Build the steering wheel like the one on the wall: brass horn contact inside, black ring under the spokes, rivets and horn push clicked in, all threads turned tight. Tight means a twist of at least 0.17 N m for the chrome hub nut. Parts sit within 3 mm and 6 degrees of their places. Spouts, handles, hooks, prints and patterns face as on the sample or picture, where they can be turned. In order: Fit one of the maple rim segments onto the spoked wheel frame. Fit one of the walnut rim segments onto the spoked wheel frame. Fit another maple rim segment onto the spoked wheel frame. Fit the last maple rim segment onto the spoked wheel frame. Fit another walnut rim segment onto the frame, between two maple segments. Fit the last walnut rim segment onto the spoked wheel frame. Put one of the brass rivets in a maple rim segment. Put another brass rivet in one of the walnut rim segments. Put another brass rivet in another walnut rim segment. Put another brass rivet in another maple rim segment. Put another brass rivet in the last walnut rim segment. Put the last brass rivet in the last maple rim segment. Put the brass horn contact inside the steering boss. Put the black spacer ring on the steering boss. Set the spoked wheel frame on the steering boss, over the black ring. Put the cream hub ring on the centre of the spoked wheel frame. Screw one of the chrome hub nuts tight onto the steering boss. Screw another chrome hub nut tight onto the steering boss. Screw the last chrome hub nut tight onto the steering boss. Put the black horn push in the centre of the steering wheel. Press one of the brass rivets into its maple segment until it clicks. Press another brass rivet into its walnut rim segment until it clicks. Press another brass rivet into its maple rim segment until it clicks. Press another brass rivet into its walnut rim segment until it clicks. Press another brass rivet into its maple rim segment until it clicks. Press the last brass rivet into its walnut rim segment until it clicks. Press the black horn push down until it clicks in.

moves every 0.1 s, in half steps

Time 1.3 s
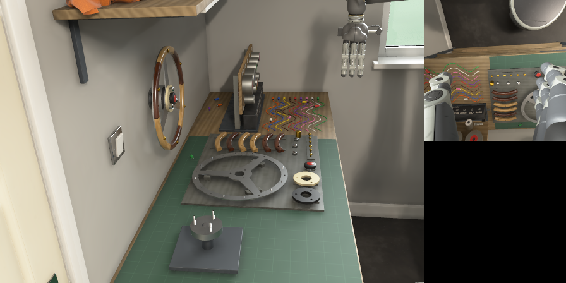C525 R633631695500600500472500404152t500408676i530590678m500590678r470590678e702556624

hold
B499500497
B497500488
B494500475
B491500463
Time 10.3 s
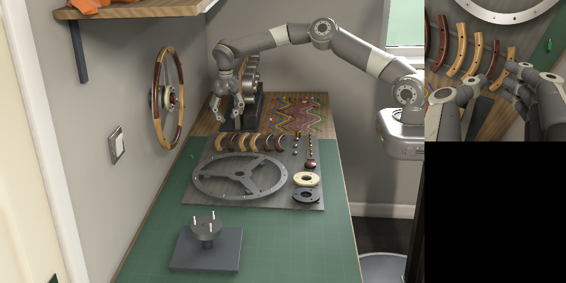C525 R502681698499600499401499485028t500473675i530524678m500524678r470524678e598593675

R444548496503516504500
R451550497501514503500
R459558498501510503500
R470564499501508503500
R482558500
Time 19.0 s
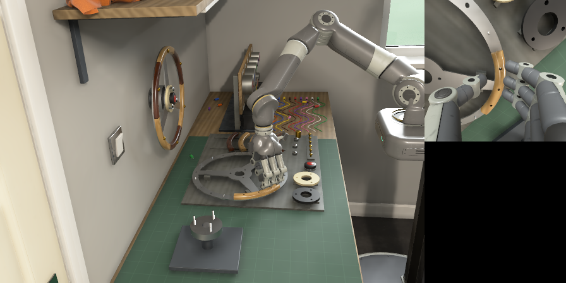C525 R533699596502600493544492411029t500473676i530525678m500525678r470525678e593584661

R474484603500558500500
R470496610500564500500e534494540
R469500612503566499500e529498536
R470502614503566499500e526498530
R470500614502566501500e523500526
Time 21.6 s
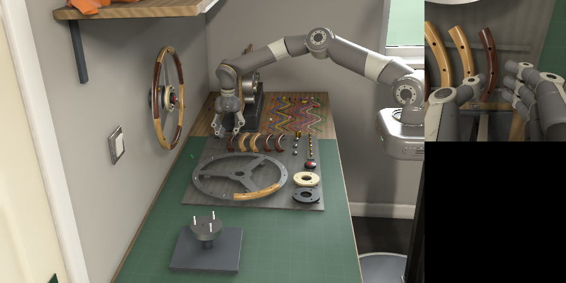C525 R504703705496600501401496517029t500473676i530525678m500525678r470525678e597603680

R502534501
R500530500
R500522500
R500516500
hold
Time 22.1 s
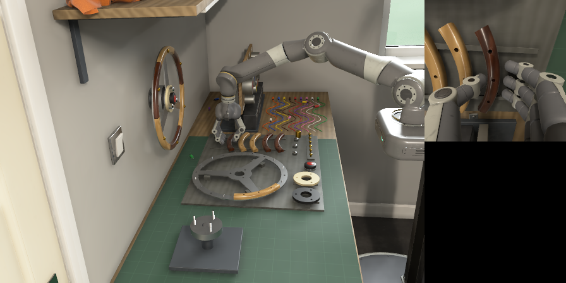C525 R504710705497600500401497517029t500473676i530525678m500525678r470525678e596607680

hold
hold
hold
R500500500t500504500i500496500m500497500r500496500
Rt500505500i500495500m500496500r500495500
Rt500505500i500495500m500496500r500495500
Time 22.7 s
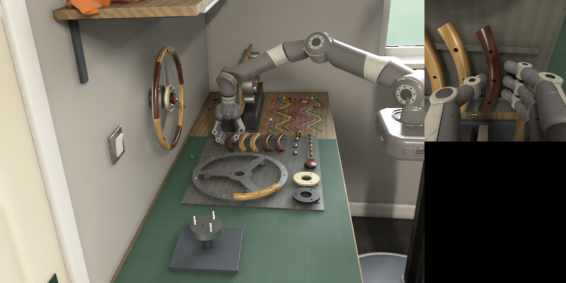C525 R504710705497600500401497517025t500475676i530522678m500523678r470523678e596607680

Rt500505500i500495500m500496500r500495500
Rt500499500i500495500m500500501r500495500
Rt500499500i500495500m500501500r500495500
Rt500504498i500499499m500498499r500499499
Rt500511497i500498499m500495499r500498499
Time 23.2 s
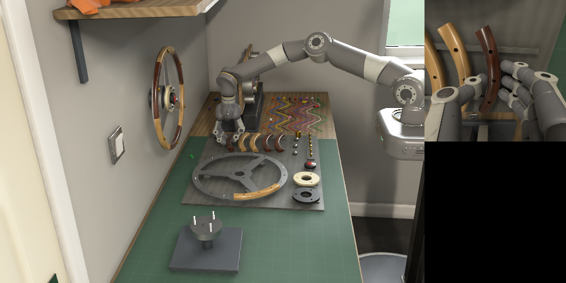C525 R504710705497600500401497517023t500475676i530518678m500522678r470518678e596607680

Rt500517494i500496498m500493498r500496498
Ri500494498m500493498r500494498
Ri500493497m500492497r500493497
Ri500492497r500492497
hold
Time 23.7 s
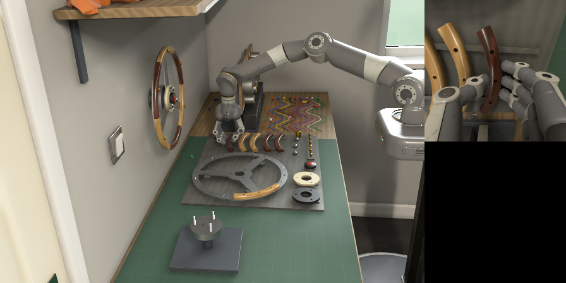C525 R504710705497600500401497517019t500479675i530518678m500521678r470518678e596607680

hold
R499478497
R497456488500498500500e505478498
R493452450500488500500
R486462412500476500500
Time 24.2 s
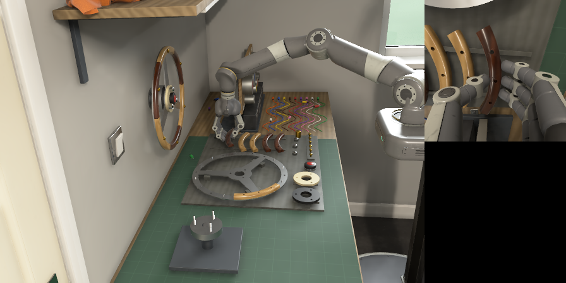C525 R503703700496600500401496513019t500479675i530518678m500521678r470518678e597602679

R478474388500470500500
R478484379500468500500
R479492377500468500500e482484467
R479496377500466500500e478492467
R479498377498466499500e473498463
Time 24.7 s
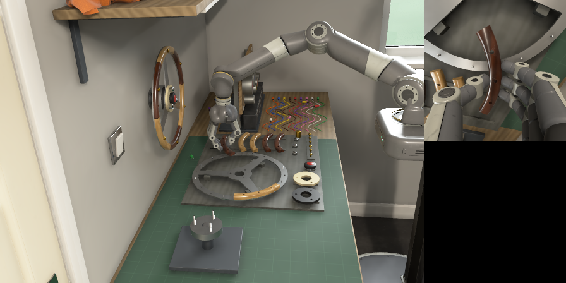C525 R497699667496600500402496482019t500479675i530518678m500521678r470518678e592595670

R478498379498468499500
R478500379499468502500
R478500379499468502500
R480500378499466502500e469508452
R478500379499466502500e469514450
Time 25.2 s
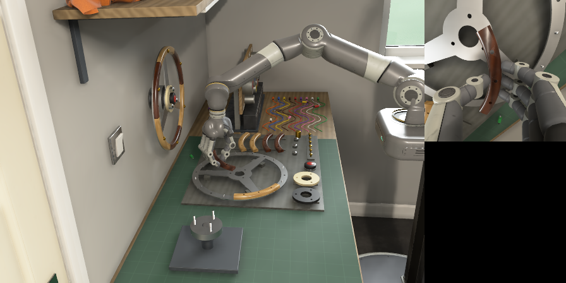C525 R491699633496600498412496452019t500479675i530518678m500521678r470518678e584596656

R478500379497468501500e467516443
R478500379498468499500e466522435
R480500382500468500500e469524434
R482504392499472502500e472524438
R485510420499480502500e479522450
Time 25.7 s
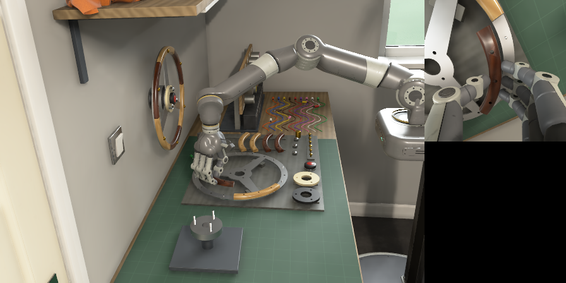C525 R486700600497600496431495428019t500479675i530518678m500521678r470518678e575602639

R490514451499486502500e486520469
R497510479
hold
hold
hold
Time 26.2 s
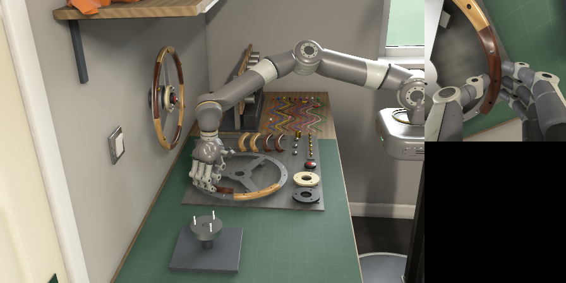C525 R484702594496600496435494424019t500479675i530518678m500521678r470518678e574604635

R500506500
R499512502499500502500
R499514502
R500512500
R500512500
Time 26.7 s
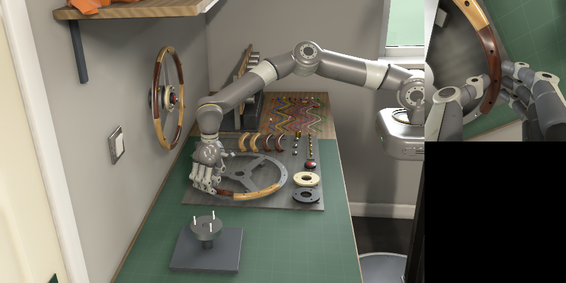C525 R484704594496600495435494424019t500479675i530518678m500521678r470518678e573605635

R500512500
R499510502
R499510502
R500506500
hold
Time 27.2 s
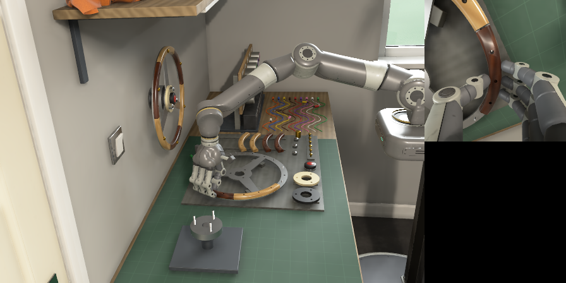C525 R484707594496600495435494424019t500479675i530518678m500521678r470518678e573607635

hold
R500498500t500510497i500495498m500494498r500494498
R500496500t500503499i500498499m500498499r500498499
Rt500499500i500501500m500501500r500501500
Rt500498500i500502500m500502500r500502500
Rt500497500i500503500m500503500r500503500
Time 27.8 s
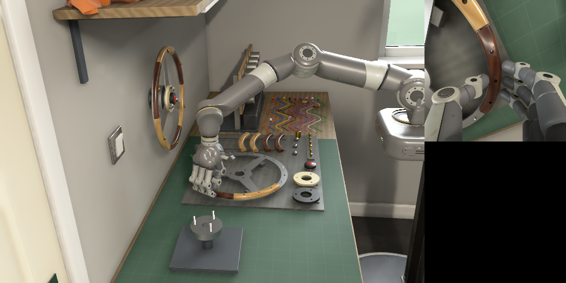C525 R484707594496600495435494424023t500476676i530520678m500523678r470520678e573607635

Rt500496500i500504500m500504500r500504500
Rt500495500i500506500m500505500r500506500
Rm500503500
R500498500t500499500i500501500m500499500r500501500
R500482500
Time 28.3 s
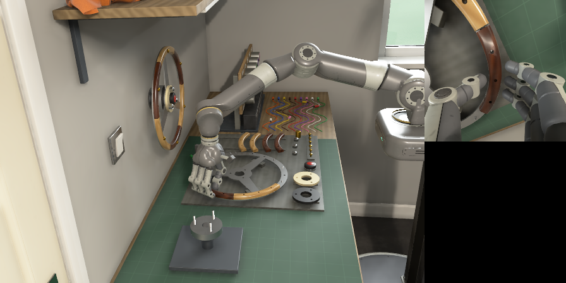C525 R484706594496600495435494424031t500472676i530526678m500526678r470525678e573606635

R501464503t500501500i500499500r500499500
R509452528500506500500
R520452560500514500500
R531466590501522498500e534458565
R536486606501526498500e536468573
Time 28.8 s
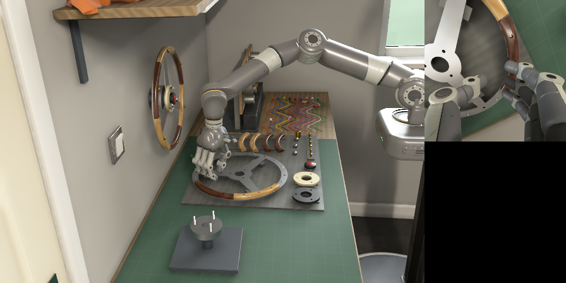C525 R489696609495600497426494433029t500473676i530525678m500525678r470525678e579597644

R536498610501526498500e540472570
R537502613499526497500
R537500613499528497500
R536502615501528498500
R535502612501526498500e540484552
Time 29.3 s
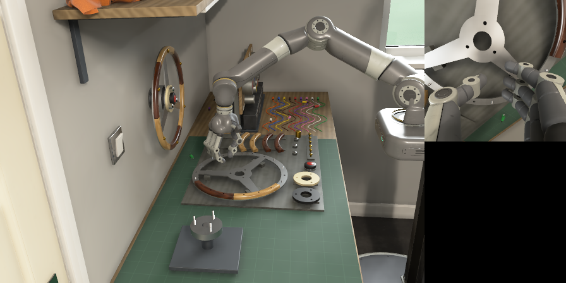C525 R499696640495600498411495454029t500473676i530525678m500525678r470525678e590589661

R537502613501526498500e540490552
R536502615501528498500e539492547
R535504612501528498500e538496542
R536508610501526498500
R536508610501526498500
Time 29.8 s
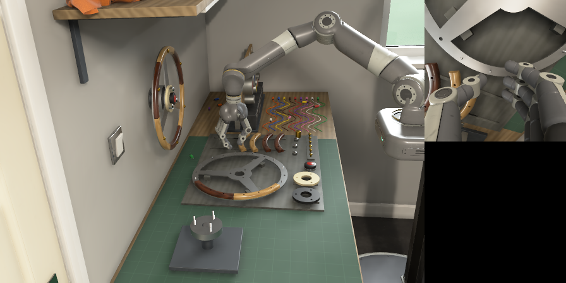C525 R509697672496600499402496478029t500473676i530525678m500525678r470525678e601587674

R535510609501526498500
R534514600501524498500
R524518576501518498500e518516528
R514518549500512500500
R507514523
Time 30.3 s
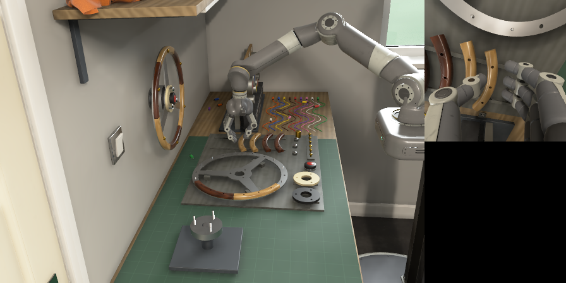C525 R516702693497600499400497496029t500473676i530525678m500525678r470525678e607590682

hold
R500500500
hold
hold
R500510500
R500524500
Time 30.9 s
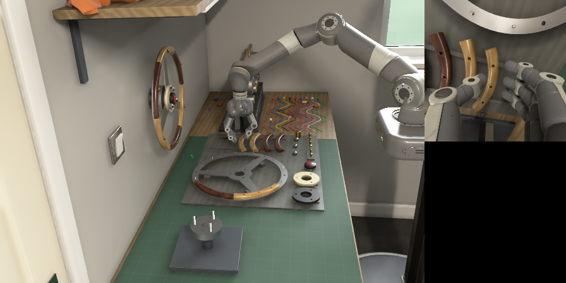C525 R516703693497600500400497496029t500473676i530525678m500525678r470525678e607591683

R500532500
R500532500
R500524500
R501518498
hold
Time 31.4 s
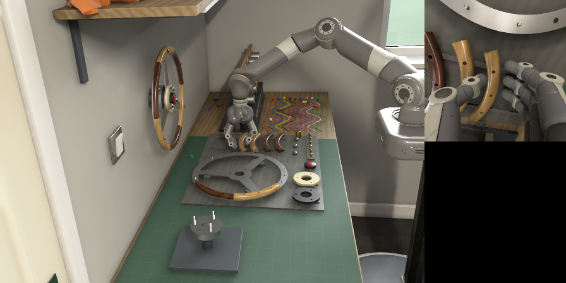C525 R516710693497600500400497496029t500473676i530525678m500525678r470525678e605595684

R502502501
hold
R500500500
hold
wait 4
Rt500505500i500495500m500496500r500495500
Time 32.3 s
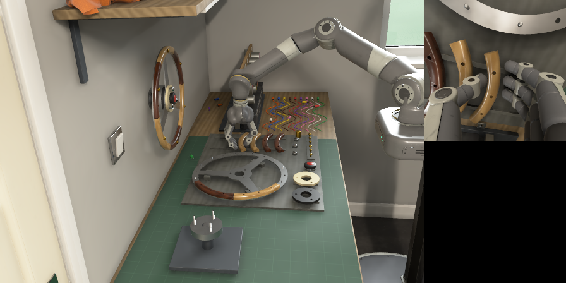C525 R517710693497600500400497496029t500473676i530525678m500525678r470525678e605595684

hold
Rt500505500i500495500m500496500r500495500
Rt500505500i500495500m500496500r500495500
Rt500501500i500495500m500501500r500495500
Ri500501500m500501500r500495500
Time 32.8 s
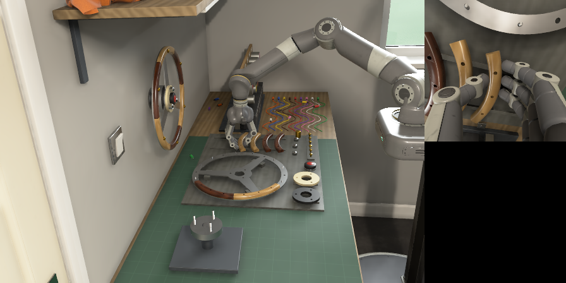C525 R517710693497600500400497496021t500477676i530519678m500521678r470518678e605595684

Rt500505498i500498499m500498499r500499499
Rt500512496i500496498m500494499r500497498
Rt500516494i500492497m500492498r500495497
Rt500515494i500492497r500493497
Rm500492498
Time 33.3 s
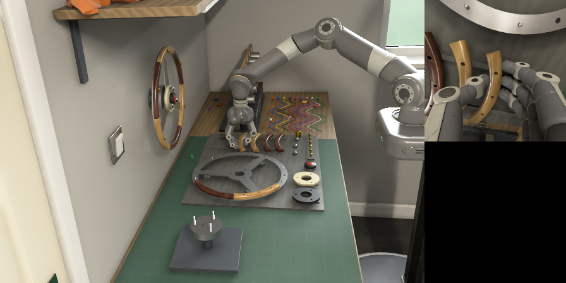C525 R517710693497600500400497496019t500479676i530519678m500521678r470518678e605595684

hold
hold
R499480497501502498500
R503460495501510498500
R510456478502542501500e501440461
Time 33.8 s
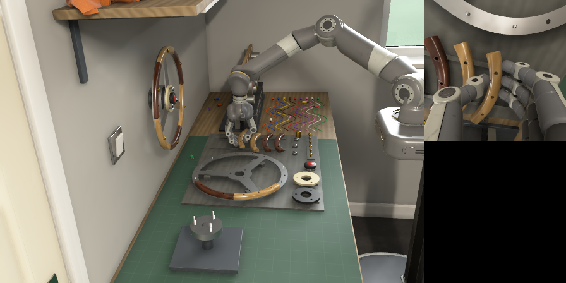C525 R517705692497600500400497503018t500479675i530519678m500521678r470518678e606592682

R521466461501574503500e489414424
R523474451502592501500e479412399
R525482452500600500500e474428392
R523488456502598501500e481446409
R523492456502594501500e490462431
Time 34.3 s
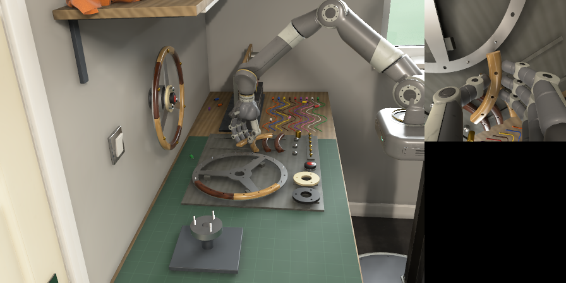C525 R523700679497600504440495580018t500479675i530519678m500521678r470518678e601572658

R524496454502594501500
R524498454502594501500
R522498453501594498500
R524500454501594498500
R520504463503580499500
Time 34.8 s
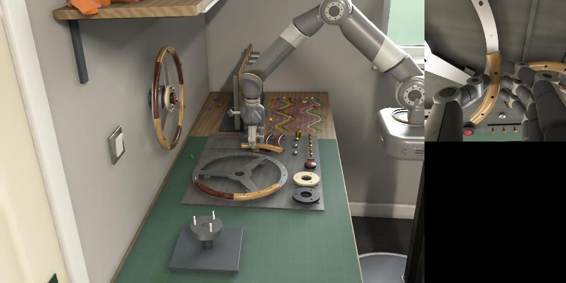C525 R530699667502600506525494597018t500479675i530519678m500521678r470518678e599565642

R513512473501556498500
R507516486500532500500
R504510495500512500500
hold
R500498500500500500500
